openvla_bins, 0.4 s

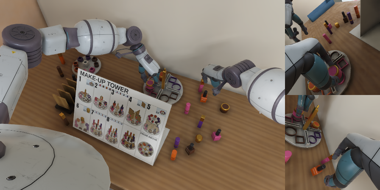R 319 -42 1022, 15 50 85, -41 -75 52, 37, tips 22 18 153, 22 97 155, 9 54 93. L 38 -66 1107, 4 61 79, -82 -44 38, 19, tips 21 -31 153, 23 -85 154, 9 -56 78. Base. Camera 923, -1 -60 -80

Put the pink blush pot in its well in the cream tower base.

177 172 131 131 100 86 78 128 128 128 128 128 128 128 128 128 129 129 129 128 128 128 8 128 128 128 128 128 128 128 128 128 128 128 128
